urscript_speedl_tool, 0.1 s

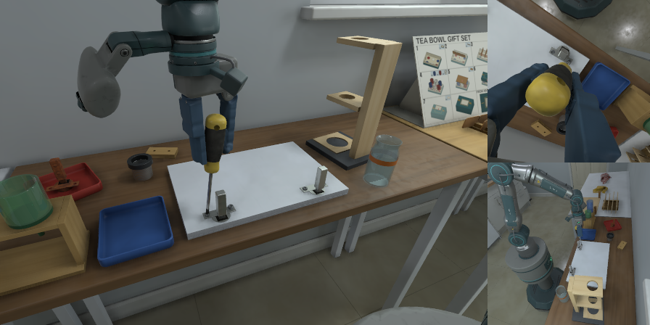R -67 222 380, 0 100 0, -81 0 -59, 30. Base. Camera 378, 0 53 85, 100 -1 0

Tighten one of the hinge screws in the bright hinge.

speedl(in_tool([0.003, -0.007, 0.000, -0.03, -0.02, 0.50]), a=5)
rq_move(197)
set_base([0.000, 0.000, 0.00])
